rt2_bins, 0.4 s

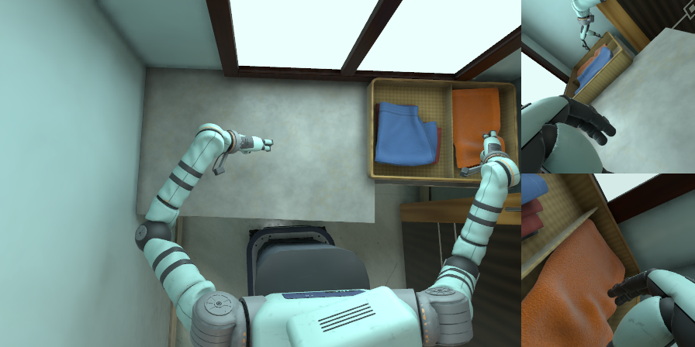R 452 -568 825, -4 -31 -95, 97 -25 4, 81, tips 13 -10 103, 18 89 104, 3 89 105. L 484 133 848, 2 -17 -99, -10 98 -17, 45, tips 13 -11 105, 18 -68 106, 3 -68 105. Base. Camera 280 139 1989, 11 -1 -99, -5 -100 0

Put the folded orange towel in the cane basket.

0 128 144 155 137 113 102 0 128 128 128 128 128 128 128 128 128 128 128 128 128 128 128 114 128 128 128 128 128 128 128 128 128 128 128 128
